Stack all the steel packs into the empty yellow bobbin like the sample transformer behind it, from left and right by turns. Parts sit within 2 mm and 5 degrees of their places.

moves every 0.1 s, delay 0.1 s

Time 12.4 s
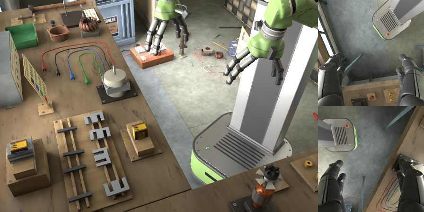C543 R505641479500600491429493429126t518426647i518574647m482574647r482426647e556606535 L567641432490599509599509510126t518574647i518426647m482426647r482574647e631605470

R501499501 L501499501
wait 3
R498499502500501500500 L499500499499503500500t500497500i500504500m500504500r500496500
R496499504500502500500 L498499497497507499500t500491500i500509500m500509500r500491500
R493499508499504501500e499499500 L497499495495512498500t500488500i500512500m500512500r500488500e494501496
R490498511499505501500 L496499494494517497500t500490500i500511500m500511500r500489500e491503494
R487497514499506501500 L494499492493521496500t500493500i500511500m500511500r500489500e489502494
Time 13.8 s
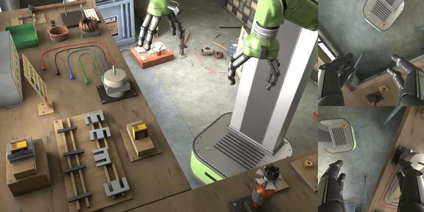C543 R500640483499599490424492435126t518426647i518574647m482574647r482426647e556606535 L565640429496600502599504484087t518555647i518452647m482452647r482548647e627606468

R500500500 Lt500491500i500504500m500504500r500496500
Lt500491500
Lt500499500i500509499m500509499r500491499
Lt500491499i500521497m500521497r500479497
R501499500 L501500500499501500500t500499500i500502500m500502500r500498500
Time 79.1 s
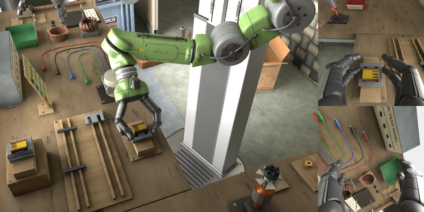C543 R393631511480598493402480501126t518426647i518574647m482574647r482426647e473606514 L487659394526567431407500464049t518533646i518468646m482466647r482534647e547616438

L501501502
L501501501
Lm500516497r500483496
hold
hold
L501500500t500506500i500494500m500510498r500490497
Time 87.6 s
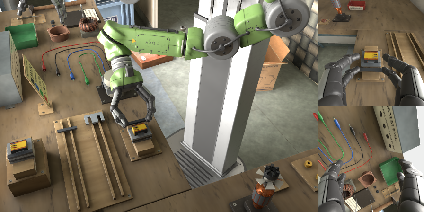C543 R393631511480598493402480501126t518426647i518574647m482574647r482426647e473606514 L482658405527564428406500465052t518534646i518466646m482465647r482534647e542613440

hold
hold
L503500495r500493499
L505501492m500507498
L505501491
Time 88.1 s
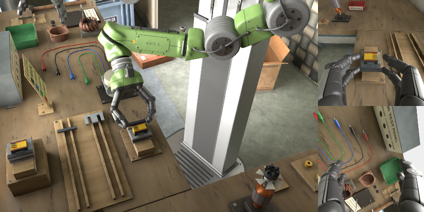C543 R393631511480598493402480501126t518426647i518574647m482574647r482426647e473606514 L483658403527564428406500465052t518534646i518466646m482466647r482535647e543613440

L504501492m500508498
L503501495
L502502499
L501501500r500492499
hold
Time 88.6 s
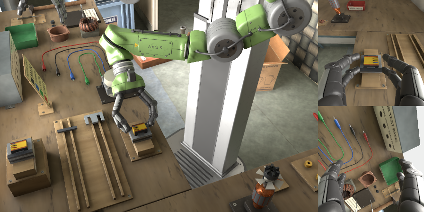C543 R393631511480598493402480501126t518426647i518574647m482574647r482426647e473606514 L484659401527564428406500465052t518534646i518466646m482466646r482535647e544614440

hold
Lt500503501i500496501m500504500r500496499
Lt500507500i500493500m500499500r500500499
L501500500t500506500i500494500r500501499
Lm500498500r500502500
Lm500498500r500502500
Lm500497500r500503500
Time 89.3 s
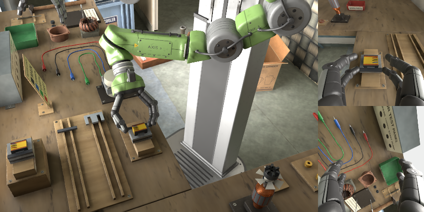C543 R393631511480598493402480501126t518426647i518574647m482574647r482426647e473606514 L484659401527564428406500465065t518540646i518460646m482463646r482537646e543614440

Lm500496500r500504500
hold
L501499500
L501493500
L500488501
L490485505
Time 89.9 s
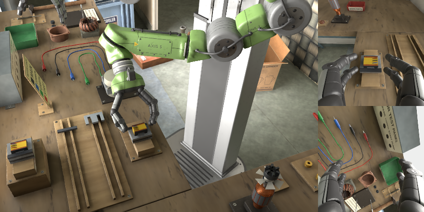C543 R393631511480598493402480501126t518426647i518574647m482574647r482426647e473606514 L484657401527564428406500465065t518541646i518460646m482460646r482540646e544614440

L477486511501499500500
L464491516
L457497520502500501500
L454499521
L455499520502500501500
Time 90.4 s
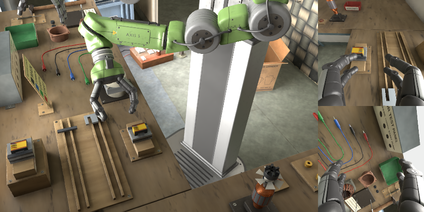C543 R393631511480598493402480501126t518426647i518574647m482574647r482426647e473606514 L467653408528565429407501464065t518541646i518460646m482460646r482540646e528609442

L462500518502500502500
L470502514502500502500
L481507509
L491511505501501501500
L498510502
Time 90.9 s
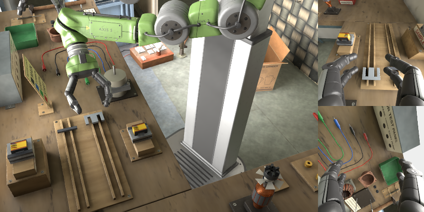C543 R393631511480598493402480501126t518426647i518574647m482574647r482426647e473606514 L450655415528566431407501463065t518541646i518460646m482460646r482540646e509605446

L500506500
L501503500
hold
hold
L502506500
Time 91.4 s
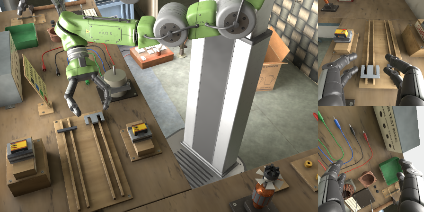C543 R393631511480598493402480501126t518426647i518574647m482574647r482426647e473606514 L449658416527567431407500464065t518541646i518460646m482460646r482540646e508607447

L502512501
L502515501
L501514501
L501512500
L501507500
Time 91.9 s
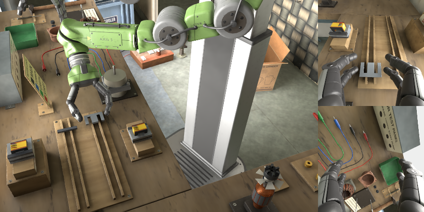C543 R393631511480598493402480501126t518426647i518574647m482574647r482426647e473606514 L449665416527567431407500464065t518541646i518460646m482460646r482540646e507609447

L501503500
hold
hold
hold
Lt500495500i500505500m500505500r500495500
hold
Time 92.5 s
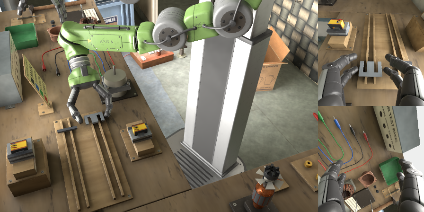C543 R393631511480598493402480501126t518426647i518574647m482574647r482426647e473606514 L449666416527567431407500464065t518540646i518460646m482460646r482540646e507610447

Lt500495500i500505500m500505500
Lt500495500i500505500m500505500r500495500
Li500505500m500505500r500495500
Lt500491498i500514497m500515497r500486498
Lt500486496i500521494m500523494r500477494
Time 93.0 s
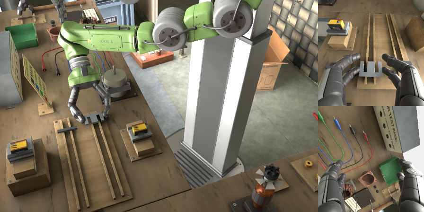C543 R393631511480598493402480501126t518426647i518574647m482574647r482426647e473606514 L449666416527567431407500464049t518532646i518468646m482465647r482535646e507610447

Lt500502500i500497500m500502500r500498500
Lt500507502i500490503r500498501
Lm500502500
L502496500m500504500r500496500
L502491500r500495499
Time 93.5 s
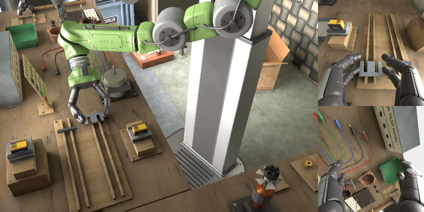C543 R393631511480598493402480501126t518426647i518574647m482574647r482426647e473606514 L449666416527567431407500464048t518532647i518469647m482465647r482535647e507610447

L505484499m500505500r500494499
L511477497
L523479493m500506499r500494499
L537489490
L546497488m500507499r500493499
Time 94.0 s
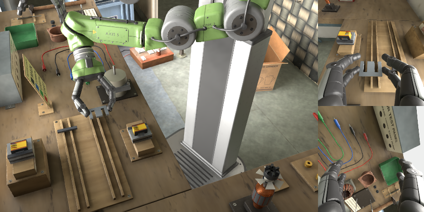C543 R393631511480598493402480501126t518426647i518574647m482574647r482426647e473606514 L456657414526568431407500464049t518532647i518468647m482465647r482535647e513608446

L549499487m500507499
L545499487m500508499r500492499
L537500490
L527500491
L520501491m500509499r500491499
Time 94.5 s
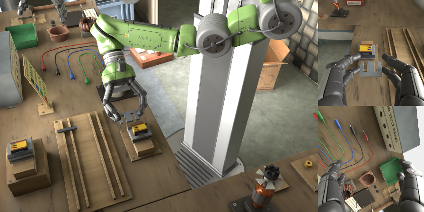C543 R393631511480598493402480501126t518426647i518574647m482574647r482426647e473606514 L478657409526568431407500464049t518532647i518468647m482465647r482534647e536612442

L513501492m500509498
L507500494m500510498r500491498
L504499496r500490498
Lm500510498
Lm500511498
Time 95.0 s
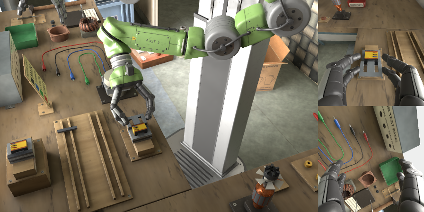C543 R393631511480598493402480501126t518426647i518574647m482574647r482426647e473606514 L482657405527567431407500464049t518532647i518468647m482466647r482534647e542613440

L501500500r500489498
hold
L501500499m500512498r500488498
L501501498
L502501497
L503500496r500487497
L504500495m500513497
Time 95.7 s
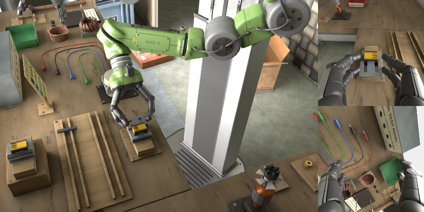C543 R393631511480598493402480501126t518426647i518574647m482574647r482426647e473606514 L482658404527567431407500464049t518532647i518468647m482466647r482534647e542613440

L504500495
L503500495r500487497
L503499494m500514497r500486497
L503499494
L503500495
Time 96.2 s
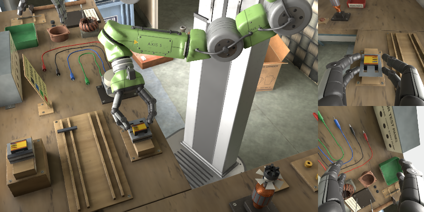C543 R393631511480598493402480501126t518426647i518574647m482574647r482426647e473606514 L484658401527567431407500464049t518532647i518468647m482466647r482534646e544614440

L503500495m500515497
L504499495r500485497
L504499495
L503499495m500516497
L503500495r500484497
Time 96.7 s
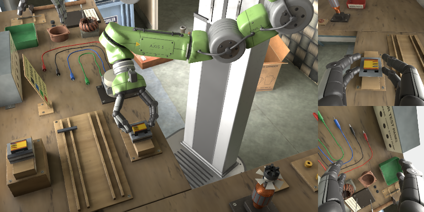C543 R393631511480598493402480501126t518426647i518574647m482574647r482426647e473606514 L485658399527567431407500464049t518532647i518468647m482466647r482534646e545614439

hold
L501501500
Lm500517497
L501500500r500483497
hold
Lm500518496
Lt500506500i500494500m500512497r500489498
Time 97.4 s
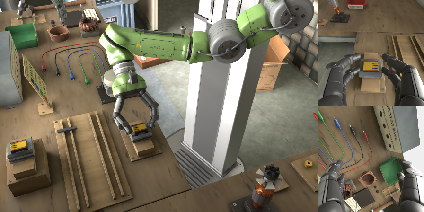C543 R393631511480598493402480501126t518426647i518574647m482574647r482426647e473606514 L485658398527567431407500464049t518532647i518468647m482466647r482534647e545615439

Lt500508500i500491500m500508498r500493499
Lm500507498r500494499
Li500496500m500506499r500495499
Lm500505499r500496499
Lm500504499r500497499
Lm500503499r500498499
Lm500502500r500499500
Lm500501500r500501500
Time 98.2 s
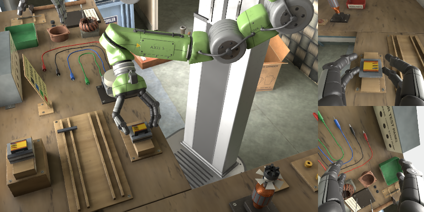C543 R393631511480598493402480501126t518426647i518574647m482574647r482426647e473606514 L485658398527567431407500464064t518540647i518460647m482465646r482535646e545615439

Lm500500501r500501500
Lm500499500r500502500
Lm500498500r500502500
L501497500m500498500r500504500
L501490500m500496500
L497484500501500500500
L489481501502500501500
